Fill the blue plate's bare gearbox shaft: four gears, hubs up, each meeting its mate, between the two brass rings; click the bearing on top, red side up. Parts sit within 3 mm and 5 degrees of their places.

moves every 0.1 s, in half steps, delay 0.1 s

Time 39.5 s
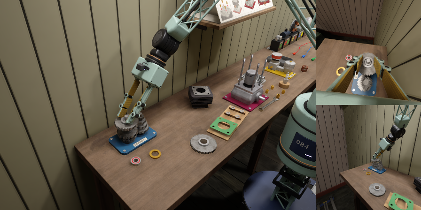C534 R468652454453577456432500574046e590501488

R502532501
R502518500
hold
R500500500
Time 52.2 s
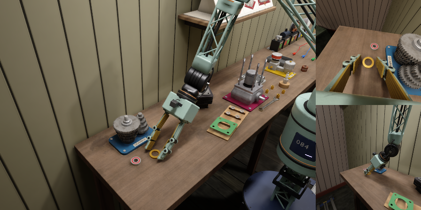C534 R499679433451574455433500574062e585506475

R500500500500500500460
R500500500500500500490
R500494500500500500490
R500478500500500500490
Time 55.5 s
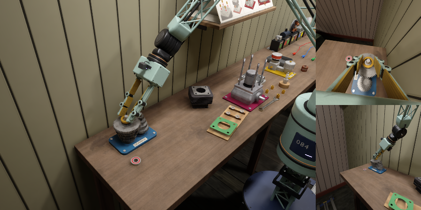C534 R469649454451574455432500574046e591500489

hold
hold
R500500500500500500512
R500498500
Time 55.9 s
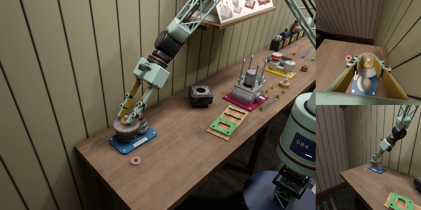C534 R469651454451574455433500574046e590501489

R500496500
R500490500
R500478500
R501464498
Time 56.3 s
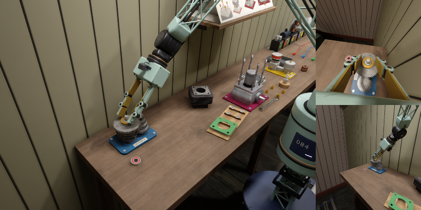C534 R469649454451574455433500574058e591500489

R506452484
R512454466
R521474437
R528498415500500500497
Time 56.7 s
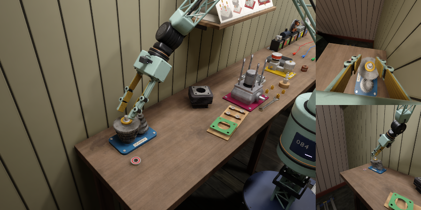C534 R471640448451574455433500574058e597495485

R532526405
R531546412
R527570427
R520586441
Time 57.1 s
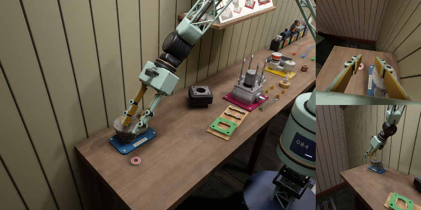C534 R477647431450575455433500574055e597495477

R514598459
R508602475
R505594488
R503580495
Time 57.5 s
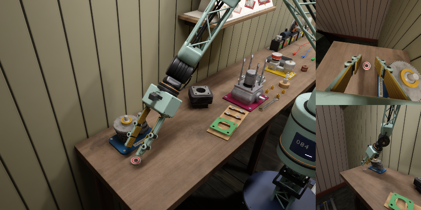C534 R479667423451575455433500574055e588504470

R502556500
R500536500
R500518500
R500512502
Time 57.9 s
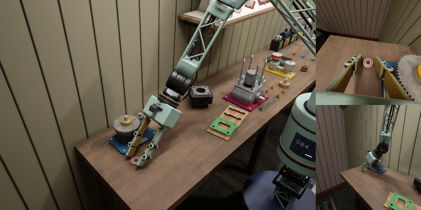C534 R480678423450574455432500574055e580512469

hold
hold
hold
R500500498500500500460
R500500498500500500460
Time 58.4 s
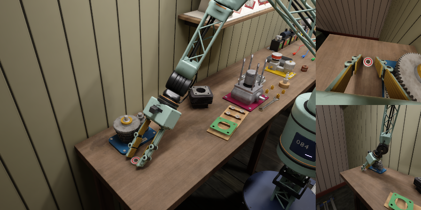C534 R480679423451574455433500574055e579513469

R500500500500500500460
R500500502500500500460
R500500500500500500460
hold
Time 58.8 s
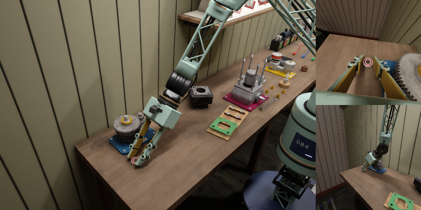C534 R480679423451574455433500574039e579513469

R500496500
R500480502
R500456500
R502424501
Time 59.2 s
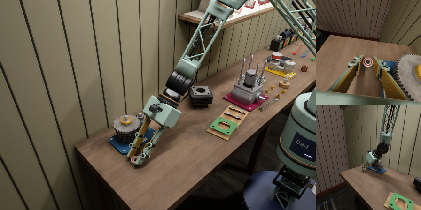C534 R480676423450574455433500574039e580512469

R505400503
R512386514
R515390525
R504406548
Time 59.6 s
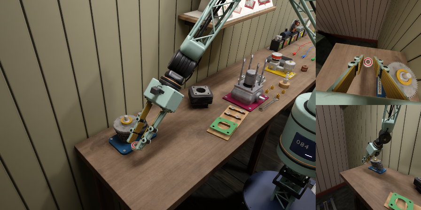C534 R481655425450574455433499574039e592500471

R487424571
R467446591
R457466598
R452482588
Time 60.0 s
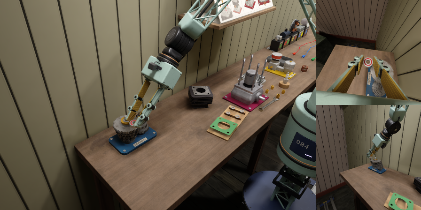C534 R478641440451575455432500574039e601492479

R455494573
R467502548
R480510526
R490510509
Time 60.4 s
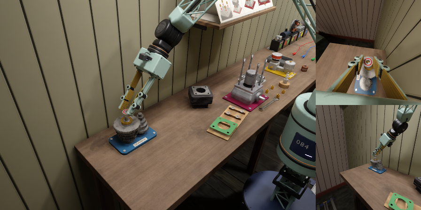C534 R469640454452574454432501573039e596496489

R496508501
hold
R498502499
hold
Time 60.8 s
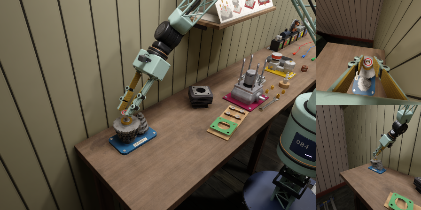C534 R469641454451574455432500574039e595496489

hold
hold
R502508500
R502514500
R500518500
